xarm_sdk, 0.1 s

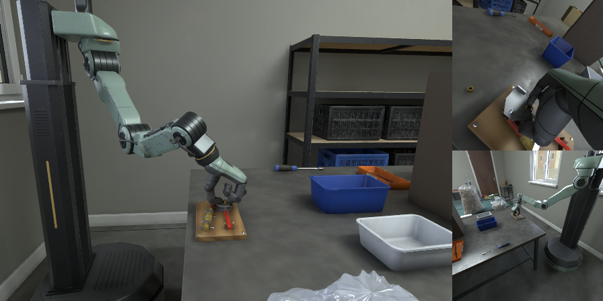R 485 -531 28, -6 8 -99, 100 8 -6, 5, tips 22 39 128, 24 72 130, 8 54 75, -13 52 68. Base. Camera 316 -1266 361, 22 95 -22, 97 -22 1
arm.set_servo_cartesian([484.7, -531.4, 28.5, -176.6, -4.8, 94.1])
arm.set_gripper_position(39)
arm.move_thumb(22.1, 39.0, 127.9)
arm.move_index(24.1, 72.3, 129.5)
arm.move_middle(8.2, 54.4, 75.3)
arm.move_ring(-13.4, 52.0, 67.7)
base.move(0.0, 0.0, 0.0)

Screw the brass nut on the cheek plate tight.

arm.set_servo_cartesian([485.1, -530.6, 28.2, -177.5, -5.4, 101.7])
arm.move_thumb(22.1, 39.2, 127.9)
arm.move_index(23.6, 72.6, 129.8)
arm.move_middle(8.3, 54.5, 75.3)
arm.move_ring(-13.4, 52.1, 67.7)
